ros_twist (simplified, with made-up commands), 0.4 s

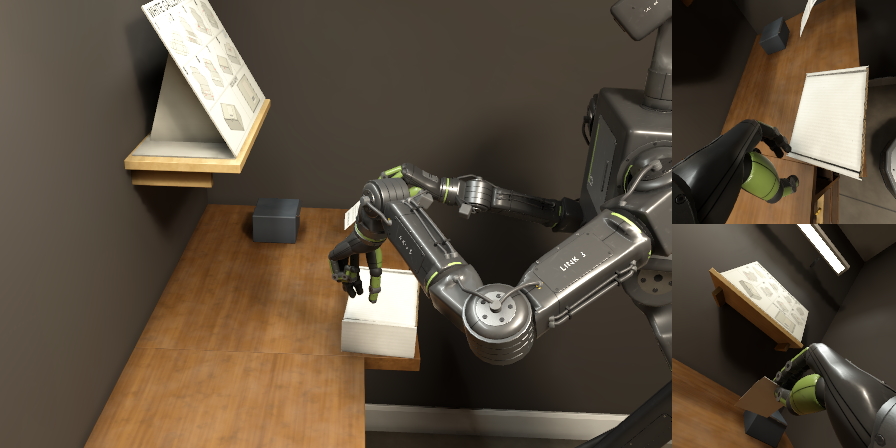R 511 -280 976, 86 6 -50, 50 4 87, 0, tips 15 41 123, 24 50 125, 6 53 124, -10 42 56, -22 42 51. L 494 109 940, -15 14 -98, -71 67 20, 33, tips 15 -23 124, 24 -71 125, 7 -71 125, -10 -40 66, -21 -39 59. Base. Camera 367 1228 1593, 15 -90 -42, -98 -17 3

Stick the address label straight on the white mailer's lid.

right_twist: {linear: {x: -0.136, y: 0.151, z: 0.005}, angular: {x: 0.00, y: 0.01, z: -0.07}}
right_gripper: {position: 0.000}
right_thumb: {thumb_x: 0.000, thumb_y: 0.000, thumb_z: 0.000}
right_index: {index_x: 0.000, index_y: 0.000, index_z: 0.000}
right_middle: {middle_x: 0.000, middle_y: 0.000, middle_z: 0.000}
right_ring: {ring_x: 0.001, ring_y: 0.002, ring_z: -0.002}
right_little: {little_x: 0.000, little_y: 0.000, little_z: 0.000}
left_twist: {linear: {x: -0.001, y: 0.004, z: 0.000}, angular: {x: 0.00, y: 0.00, z: 0.00}}
left_gripper: {position: 0.034}
left_thumb: {thumb_x: 0.000, thumb_y: 0.000, thumb_z: 0.000}
left_index: {index_x: 0.000, index_y: 0.000, index_z: 0.000}
left_middle: {middle_x: 0.000, middle_y: 0.000, middle_z: 0.000}
left_ring: {ring_x: 0.000, ring_y: 0.000, ring_z: 0.000}
left_little: {little_x: 0.000, little_y: 0.000, little_z: 0.000}
cmd_vel: {linear: {x: 0.000, y: 0.000}, angular: {z: 0.000}}
